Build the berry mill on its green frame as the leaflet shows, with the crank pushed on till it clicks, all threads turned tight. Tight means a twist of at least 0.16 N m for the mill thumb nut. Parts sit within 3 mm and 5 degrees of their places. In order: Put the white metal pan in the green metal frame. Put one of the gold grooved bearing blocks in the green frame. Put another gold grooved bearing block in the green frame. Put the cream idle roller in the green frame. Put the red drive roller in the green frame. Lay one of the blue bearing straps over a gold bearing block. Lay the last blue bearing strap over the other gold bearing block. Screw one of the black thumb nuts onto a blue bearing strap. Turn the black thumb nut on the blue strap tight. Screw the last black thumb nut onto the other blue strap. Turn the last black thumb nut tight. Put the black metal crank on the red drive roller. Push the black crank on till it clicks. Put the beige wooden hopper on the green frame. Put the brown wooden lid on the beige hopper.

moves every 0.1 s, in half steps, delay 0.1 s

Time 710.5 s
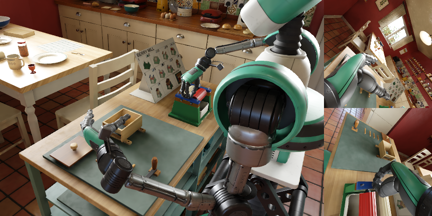C532 R542648523500600500414500449006t522539621i523553623m507567628r490543556l478542551e640574532 L465605406523492597596488476096t515512623i521394624m504394625r487393622l472396602e554644365

R503504508503484500500t499498500i499502500m499501499
R501502507504450499500t499497500i499501500m499500499
R500502506503412497500t498492501i500507501m499503499r500499501l500499501
R499502504500392497500t495481503i500516501m500507498r500499502e410502524
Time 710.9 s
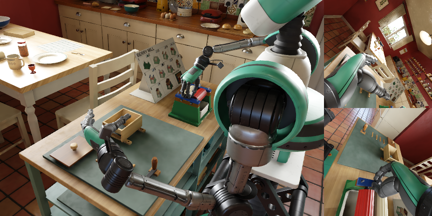C532 R542648524500600501428501431012t522537621i523558623m506571627r490543556l478542551e638574533 L465605407523492597596488476096t515512623i521394624m504394625r487393622l472396602e554644365

R499502501500388497500t493478503i500519501m500507498r500498506l501498505
R499500499500386497500t494486502i500513501m500503499r500499504l500499504
R501500496500386497500t497497501i500504501m500499500l501498504e400502505
R501498496500386497500i500499501r500498503l501498503
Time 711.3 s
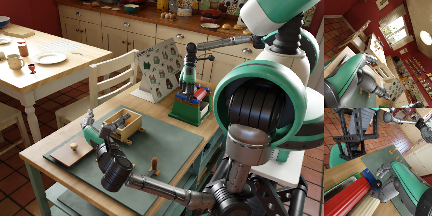C532 R542649524500600501498501400045t515516624i523576625m506577625r490541561l478540555e619575537 L465605407523492597596488476096t515512623i521394624m504394625r487393622l472396602e554644365

R500498497500386497500r500498503l501499503
R500500497500388497500r500499503e419496491
R500500500500388497500
R500498500501386496500r500501501l500500501
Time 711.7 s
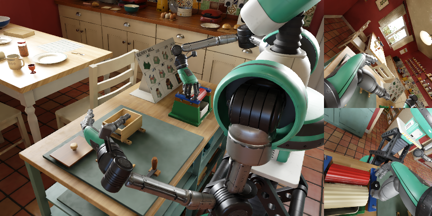C532 R542648524500600501569501427042t516518625i523575626m506575626r490539564l479538558e602575536 L465605407523492597596488476096t515512623i521394624m504394625r487393622l472396602e555644365

R501498499501394496500r500501501e455490489
R501498499501430499500r500501501l500501501
R503500500501470499500t499502499
Rr500500501
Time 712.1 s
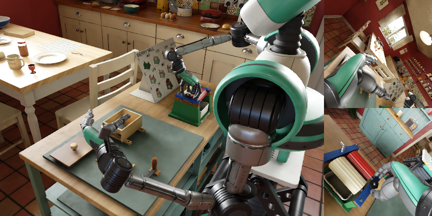C532 R542648524500600501598500479041t515518625i523575626m506575626r490540565l479539559e593573535 L465605407523492597596488476096t515512623i521394624m504394625r487393622l472396602e555644365

Rt500501500
R500500500t500501500
Ri501500500
R497500503t501500500i501495500m500495500
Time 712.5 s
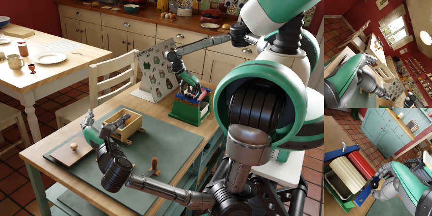C532 R542648524500600501598500480041t515518624i523575626m506575626r490540566l479539560e593573534 L465605407523492597596488476096t515512623i521394624m504394625r487393622l472396602e555644365

R494500509500502500500i500494500
R493498510i500494500m500494500
R497498506500502500500i500494500m500494500
R499500501500504500500i500495500m500494500
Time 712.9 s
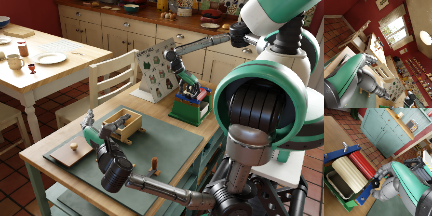C532 R541648525501600501598500479035t515518624i523568626m506569626r490540566l479539560e592573534 L465605407523492597596488476096t515512623i521394624m504394625r487393622l472396602e555644365

R500500500i500494500m500494500
R500500500500506500500t499500500i500494500m500494500
R500498500500510500500i500494500m500494500
R500500500501534501500t500502500i500499499m500498499
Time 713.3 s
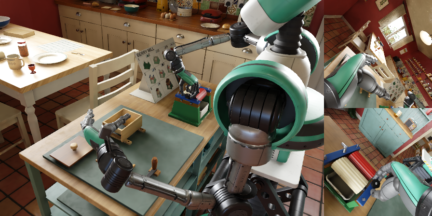C532 R541648525501600501597499475029t515518624i524562626m506563626r490540566l479539560e592574534 L465605407523492597596488476096t515512623i521394624m504394625r487393622l472396602e555644365

R500500500500572503500t501510498i499496498m500496497r500500499l500500499
R499500501500598503500t501519496i499492497m500492495r500500497l500500497e538506509
R499500501500608503500t502527493i498488496m499487494
R497498500500586503500t503524493i498488496m499485494r500500497
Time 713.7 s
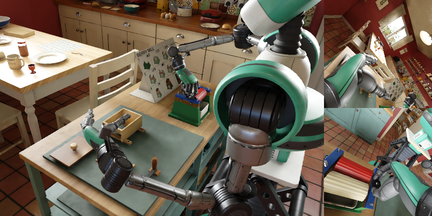C532 R541648525501600502571501430021t514525623i524559625m506563625r490540564l479539558e597575535 L465605407523492597596488476096t515512623i521394624m504394625r487393622l472396602e555644365

R497498497499546501500t505524493i497487495m499481492r500500497l501501498
Rt508525492m499479491l501501498
Rt510526492i498489496r500500497l501501498
Rr500500497l500500498
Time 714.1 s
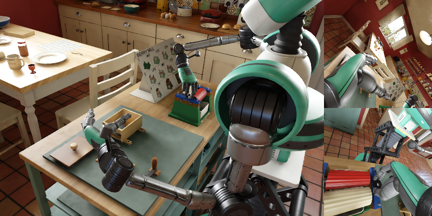C532 R542648525501600501547500412019t510525623i524557624m507564626r490540561l479540555e604576537 L465605407523492597596488476096t515512623i521394624m504394625r487393622l472396602e555644365

R493498499500516503500
R493500499500544503500t511527491r500501497l500500498
R494500500500564503500e545494505
R493500499500572503500
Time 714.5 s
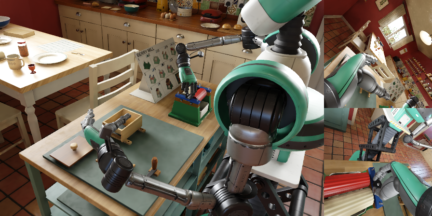C532 R542648525502600501530500404017t516527624i524555624m507564626r490540558l479540553e607576537 L465605407523492597596488476096t515512623i521394624m504394625r487393622l472396602e555644365

R490498502501560504500t501522493i497490497m498475489r499501499l500501499
R487498504501532504500t495516494i498491497m499480492l500501499
Ri498491497r499501499
R487498510501502501500t494510496i498490496m496480492r500502499
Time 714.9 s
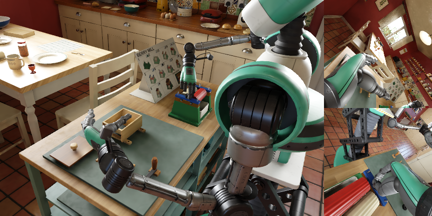C532 R543648524501600500497500400000t524545619i523550624m509561626r490542556l478541551e616575537 L466605406523492597596489476096t515512623i521394624m504394625r487393622l472396602e554644365

hold
Rt494511496i498488495m496479491
R487500510t494507497i498491496m494482492r500500501
Rt492494502i500503500m495493496r500498503l500500502
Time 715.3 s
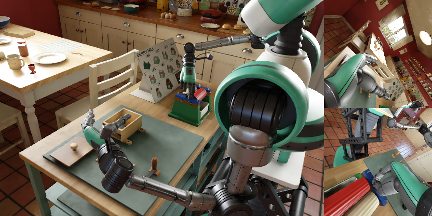C532 R543648524502600500497500400000t525545619i524552625m511560627r490543556l478542551e616575537 L466605406523492597596488476096t515512623i521394624m504394625r487393622l472396602e554644365

Rt490480505i500516501m496508498r500499505l501497505
Rt490474505i502521500m500514498r500498506l500498505
Rt488470505i500518500m499514498r500499504l500499503
Rt485472503r500500502l500500502
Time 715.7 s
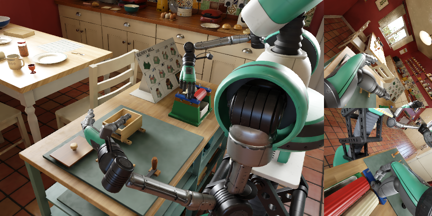C532 R542648525501600501496501400025t522530623i525569625m508570625r490541562l478539556e616575537 L466605407523492597596488476096t515512623i521394624m504394625r487393622l472396602e554644365

Rt495490500m498503500r500500502
Rt499499500m499499500r500500502l501500502
Rr500500502
Rt501503501m500499500r500500502l500500502
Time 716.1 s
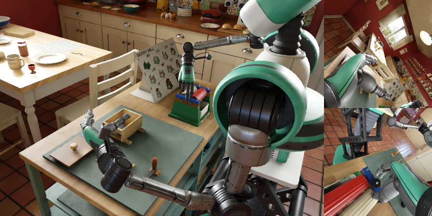C532 R541648525501600501497501400044t514516624i523575625m506575625r490541564l479539558e615575537 L465605407523492597596488476096t515512623i521394624m504394625r487393622l472396602e554644365

R500498500
R500496500t501502500l500500501
R500484500
R501466499
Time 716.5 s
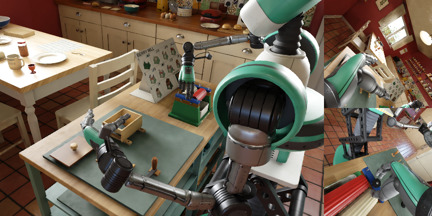C532 R541648525501600501497501400041t515518625i523575625m506575625r490541566l478539560e615575537 L465605407523492597596488476096t515512623i521394624m504394625r487393622l472396602e554644365

R503446497
R508430494
R507432490
R504454487500504500500
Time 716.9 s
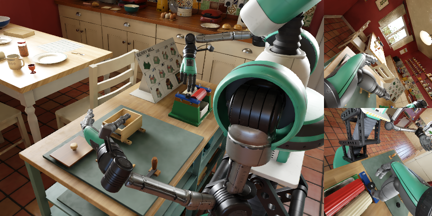C532 R542636525500600501497501400041t515519624i523575625m506575625r490541566l478539560e618573537 L465605407523492597596488476096t515512623i521394624m504394625r487393622l472396602e554644365

R491482480500508500500
R474504472500516500500e492494500
R456520459500524500500e476496502
R440530450500532500500
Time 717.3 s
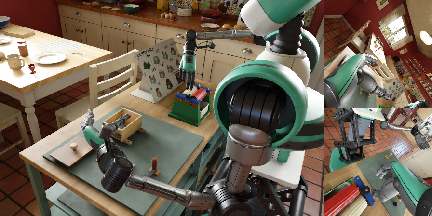C532 R539633520501600501489502401041t515519624i523575625m506575625r490541566l478539560e619571537 L465605407523492597596488476096t515512623i521394624m504394625r487393622l472396602e554644365

R431538441499536501500
R426538441500538503500
R424538449500540503500
R426540456500542503500
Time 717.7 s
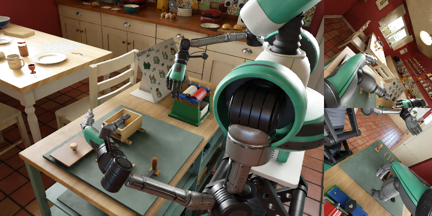C532 R525641508501600501464502407041t515519624i523575625m506575625r490541566l478539560e612573537 L465605407523492597596488476096t515512623i521394624m504394625r487393622l472396602e554644365

R426540467500542503500e452506495
R426538475500540503500e449504492
R426530487500540503500e448502491
R426522495500540503500
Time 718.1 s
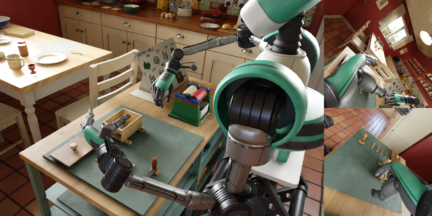C532 R509649502501600501438501421041t515519624i523575625m506575625r490541566l478539560e601574536 L465605407523492597596488476096t515512623i521394624m504394625r487393622l472396602e554644365

R425510508500540503500
R425502519500540503500
R427500529501540501500
R425500539501540501500e453490482
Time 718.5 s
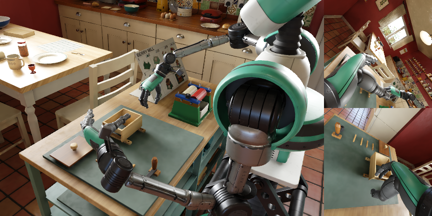C532 R492651505501600500417501445041t515519624i523575625m506575625r490541566l478539560e588574533 L465605407523492597596488476096t515512623i521394624m504394625r487393622l472396602e554644365

R426498547501540501500e450490479
R427498555501540501500e450494477
R437500553501536501500e457502478
R450504546501530501500e462504479
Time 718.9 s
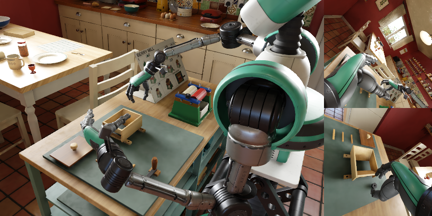C532 R478651515501600500405501469041t515519624i523575625m506575625r490541566l478539560e578573528 L465605407523492597596488476096t515512623i521394624m504394625r487393622l472396602e555644365

R459518539501522501500e467512479
R466538531501518501500e464522476
R475562526501514501500
R479580521501512501500
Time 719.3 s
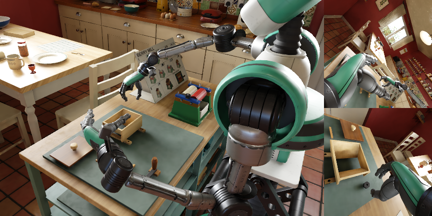C532 R471656521501600500402501482041t515519624i523575625m506575625r490541566l478539560e573576525 L465605407523492597596488476096t515512623i521394624m504394625r487393622l472396602e555644365

R486578514501508501500
R492556509501506501500
R497532506
hold
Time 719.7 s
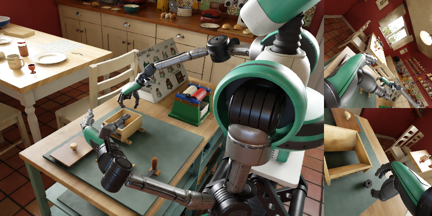C532 R468670524500600500401500487041t515519624i523575625m506575625r490541566l478539560e568586519 L465605407523492597596488476096t515512623i521394624m504394625r487393622l472396602e555644365

R500502500
hold
hold
R500508500
R500516500499500499500
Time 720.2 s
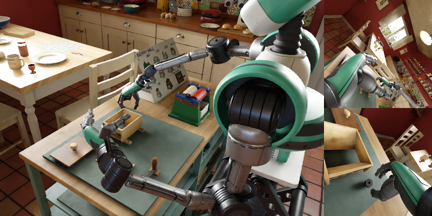C532 R468671524500600501401500487041t515519624i523575625m506575625r490541566l478539560e567587519 L465605407523492597596488476096t515512623i521394624m504394625r487393622l472396602e555644365

R501526499
R503530500
R503530500
R500522500
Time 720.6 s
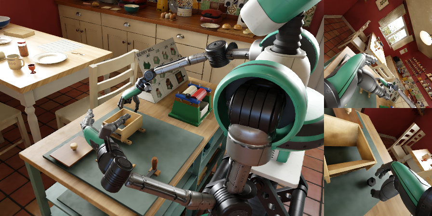C532 R468676524501600500401501487041t515519624i523575625m506575625r490541566l478539560e566591516 L465605407523492597596488476096t515512623i521394624m504394625r487393622l472396602e555644365

hold
hold
hold
Rt500504500i500495500m500496500
R500500500
